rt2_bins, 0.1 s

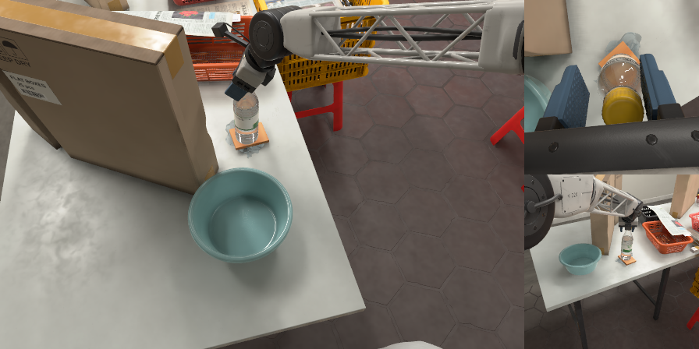R 1226 -163 961, 53 13 -84, 25 -97 0, 50. Camera 831 368 1597, 30 -45 -84, -87 -49 -4

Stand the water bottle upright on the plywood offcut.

0 128 128 128 128 128 128 38
